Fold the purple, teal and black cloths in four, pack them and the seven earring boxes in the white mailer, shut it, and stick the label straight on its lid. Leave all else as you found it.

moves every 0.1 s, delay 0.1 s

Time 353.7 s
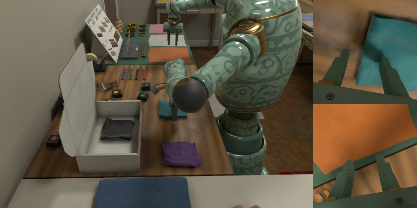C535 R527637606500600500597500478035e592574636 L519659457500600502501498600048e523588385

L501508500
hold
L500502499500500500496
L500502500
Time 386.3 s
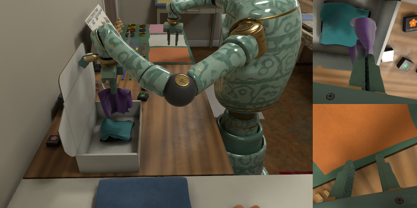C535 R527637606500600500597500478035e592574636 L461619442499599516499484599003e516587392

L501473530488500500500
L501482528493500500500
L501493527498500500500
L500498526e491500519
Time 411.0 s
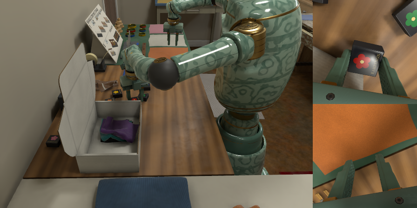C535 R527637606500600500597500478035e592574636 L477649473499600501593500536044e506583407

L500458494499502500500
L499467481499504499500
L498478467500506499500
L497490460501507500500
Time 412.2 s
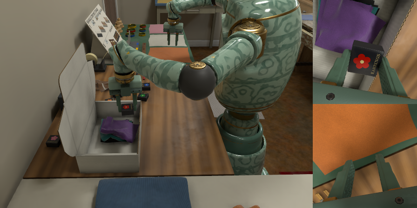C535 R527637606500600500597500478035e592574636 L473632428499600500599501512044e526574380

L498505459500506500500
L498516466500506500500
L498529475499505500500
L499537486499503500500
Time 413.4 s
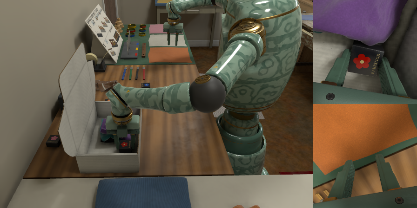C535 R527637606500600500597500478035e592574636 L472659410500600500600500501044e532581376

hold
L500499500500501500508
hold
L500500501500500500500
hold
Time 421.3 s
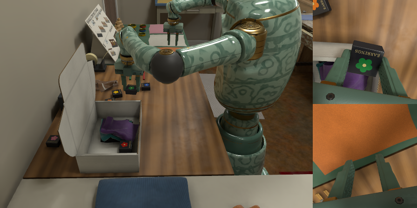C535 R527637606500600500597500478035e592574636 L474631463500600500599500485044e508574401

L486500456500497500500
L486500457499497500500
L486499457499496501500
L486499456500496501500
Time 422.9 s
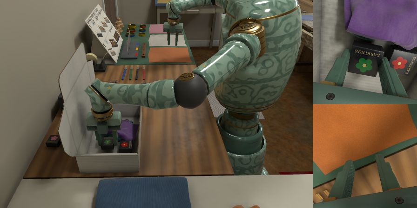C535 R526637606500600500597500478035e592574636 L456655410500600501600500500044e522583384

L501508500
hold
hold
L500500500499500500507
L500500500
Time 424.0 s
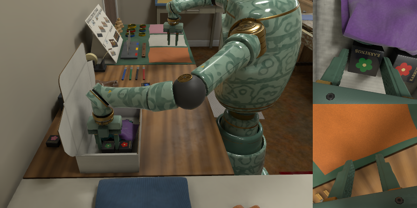C535 R527637606500600500597500478035e592574636 L456659410500600500600500500051e522585385

L500465500
L500459501
L502457508
L505461515501499500500
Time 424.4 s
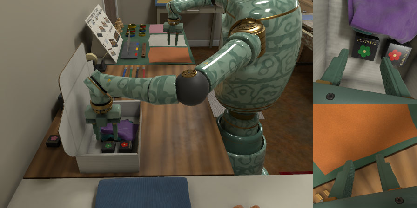C535 R527637606500600500597500478035e592574636 L456645410499600500600501500051e523580383

L508474527
L511488538
L512496544499500499500
L513499545500499499503
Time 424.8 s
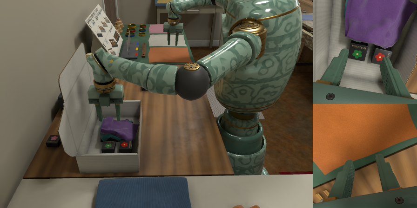C535 R527637606500600500597500478035e592574636 L459633419499600501600501501051e522576384

L513500544
L513500543e486496515
L513500544
L513499545
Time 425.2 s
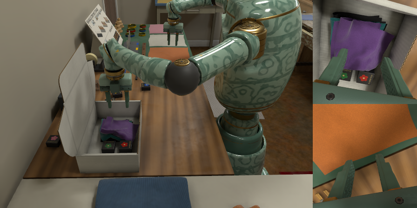C535 R527637606500600500597500478035e592574636 L465633441500600500600500502054e516575389

L513499544500500500500
L512499543
L512499544
L513500545501499500503
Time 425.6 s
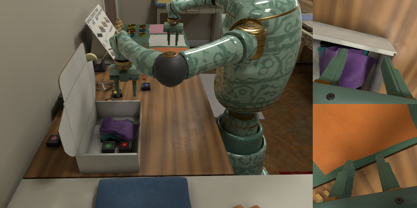C535 R527637606500600500597500478035e592574636 L471633460500600500600500502054e509574399

L513500544
L513499544
L512499544500500500500
L512499544
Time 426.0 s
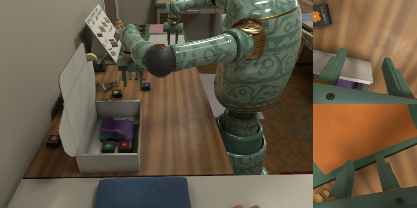C535 R527637606500600500597500478035e592574636 L476633480500600500600500503057e503574412

L513499543
L513500544500499500500
L512501543
L512503543501500501503
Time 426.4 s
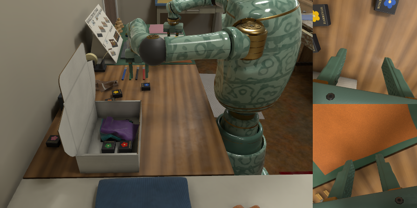C535 R527637606500600500597500478035e592574636 L482633499500600499600500504057e498573429

L511513537501500501500
L509525530
L506536519
L503541508
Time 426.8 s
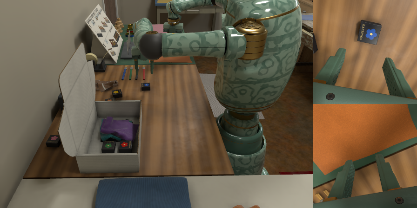C535 R527637606500600500597500478035e592574636 L487639516500600500600500504060e498576445

L501538502
L500530500
L501523499
L501516499
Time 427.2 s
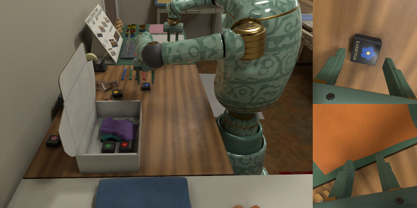C535 R527637606500600500597500478035e592574636 L487655519500600500600500504060e500587449

L500509499
hold
hold
hold
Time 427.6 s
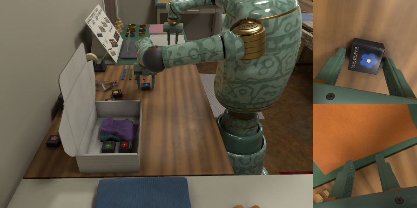C535 R527637606500600500597500478035e592574636 L487660518500600500600500504060e500590449

L501499500500499500497
L501499500500499500496
L500499500500500500497
hold
L500500500500500500497
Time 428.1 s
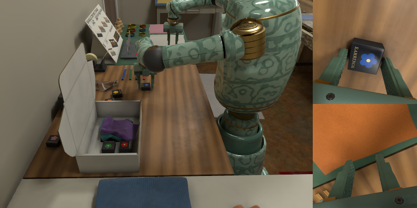C535 R527637606500600500597500478035e592574636 L487659518500600500600500505054e500589449

hold
L501500499500500500497
L501499499
L501499500500500500497
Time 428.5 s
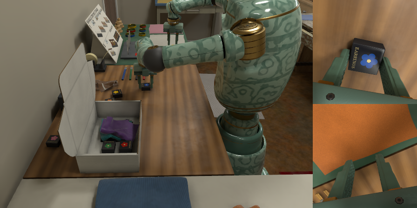C535 R527637606500600500597500478035e592574636 L487660518500600500600500505048e500590449

hold
L500500500500500500497
hold
hold
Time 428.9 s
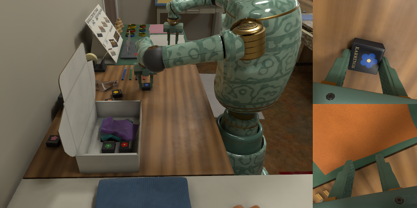C535 R527637606500600500597500478035e592574636 L487659518500600500600500505044e500590449

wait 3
L500488499
L500476499
L500465500
L500457498
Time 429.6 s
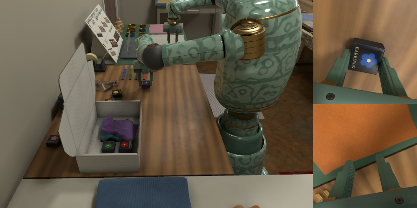C535 R526637606500600500597500478035e592574636 L487654518500600500600500505044e499586448

L500455492
L499459484
L497470472
L496483462500501499500
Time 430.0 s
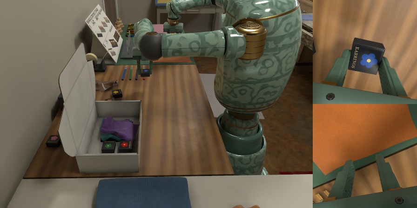C535 R527637606500600500597500478035e592574636 L487636515499600500600501505044e498574443

L495492456
L495498453
L495500453
L495500453
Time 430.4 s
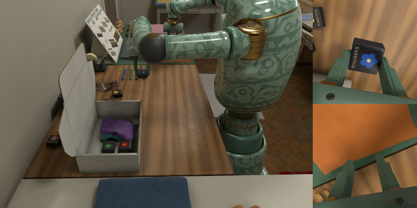C535 R527637606500600500597500478035e592574636 L485631496500600501600500504044e499572425

L495500453499501500500
L495500454
L495500454
L495500454
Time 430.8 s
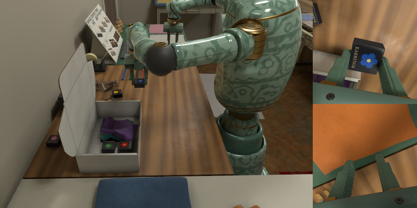C535 R527637606500600500597500478035e592574636 L482631476499600500600501503044e505572407

L495500454
L495500454
L495500455500501500500
L495500454
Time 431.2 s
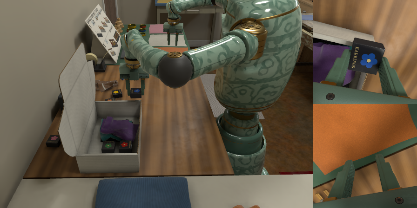C535 R527637606500600500597500478035e592574636 L479631456499600500600501503044e514573392

L495500453
L495500454
L495500455
L494499454
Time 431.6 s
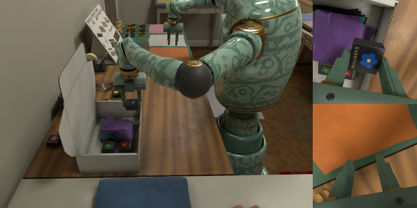C535 R527637606500600500597500478035e592574636 L477632435499600501600501502044e525574381

L495499454500501500500
L495500455
L495501455
L495503455499500500500
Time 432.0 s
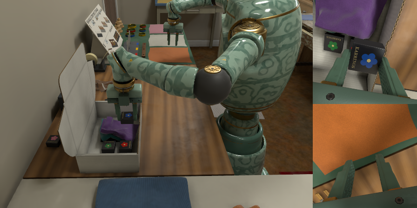C535 R527637606500600500597500478035e592574636 L474632415500600501600500501044e534574374

L496513460
L496525469
L498536482
L500541494
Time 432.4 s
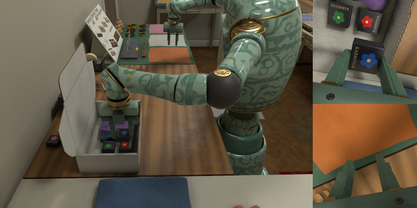C535 R527637606500600500597500478035e592574636 L472638398500600500600500501044e539575371

L501538500
L500531501
L500523501
L501516500
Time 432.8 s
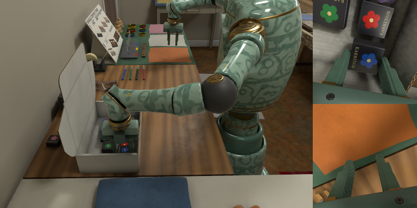C535 R527637606500600500597500478035e592574636 L472654396500600500600500501044e537579373

L501508500
L501502501500501500500
hold
hold
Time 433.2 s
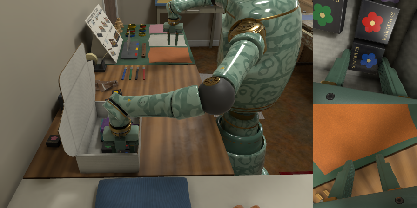C535 R527637606500600500597500478035e592574636 L472659396500600500600500501044e536580373

L500499500500500500507
hold
hold
hold
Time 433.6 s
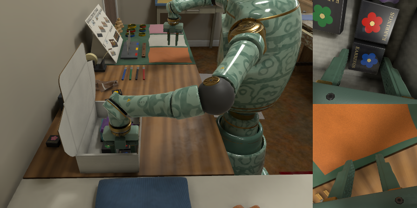C535 R527637606500600500597500478035e592574636 L472659396500600500600500500051e536580373

L500488500
L500475500
L501464500
L500458501
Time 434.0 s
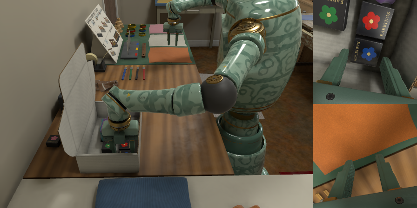C535 R527637606500600500597500478035e592574636 L472651396500600500600500500051e537579373

L498457509500499500500e500487499
L497462519500497500500
L494475531500497500500
L492490541500497499503
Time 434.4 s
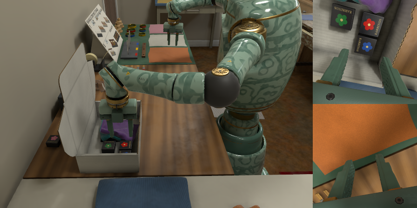C535 R527637606500600500597500478035e592574636 L471634402499600500600501503051e538574372

L491497546500497499500
L492499547500497500500
L492500547500497500500
L492500547501497500500
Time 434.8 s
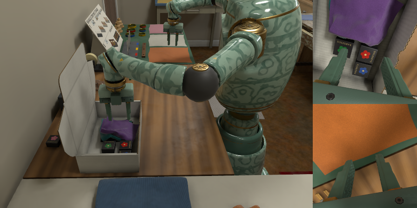C535 R527637606500600500597500478035e592574636 L467633422500600500600500507054e527574379

L492500547501497500500
L492499546500497500500
L492499547500497501500e475496530
L492500546500497501503
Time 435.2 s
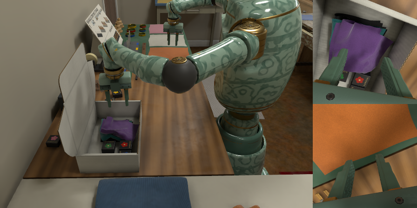C535 R527637606500600500597500478035e592574636 L463633443500600500599500512054e516575390

L491499546500497500500
L492499546500497500500
L492499547501497501500
L492500546501497501500
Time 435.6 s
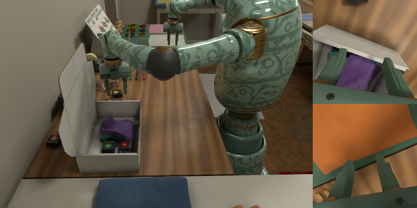C535 R526637606500600500597500478035e592574636 L460633464500600500599500517057e506574406

L491499546500497501500
L491499546500497501500
L492499546500497501500
L492502545500497500503
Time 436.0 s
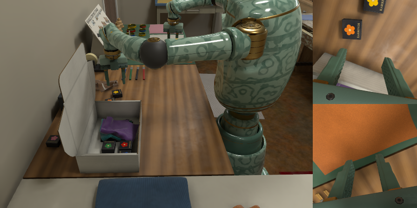C535 R526637606500600500597500478035e592574636 L456633484500600500598500522057e499574424

L492511542501497500500
L494523535501497501500
L496535521
L498541510500498501500
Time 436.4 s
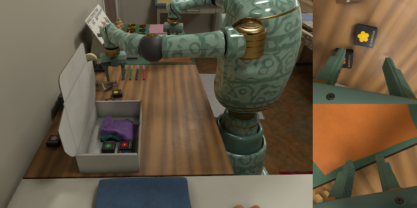C535 R527637606500600500597500478035e592574636 L453638500501600500597499526060e498577444

L499539502
L500533499
L500525499
L500517499
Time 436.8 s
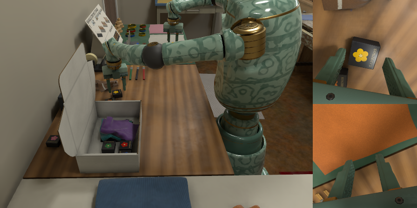C535 R526637606500600500597500478035e592574636 L453656503500600500596500528060e500587450

L500509499
L500502499
hold
hold
L501500500500500500497
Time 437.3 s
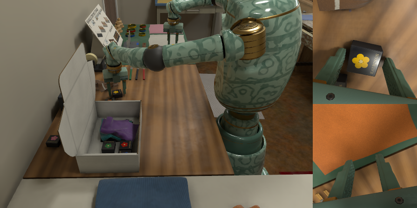C535 R527637606500600500597500478035e592574636 L453659503500600500596500528060e501589451

L501499500500500500496
L500499500
L500499499500500500497
hold
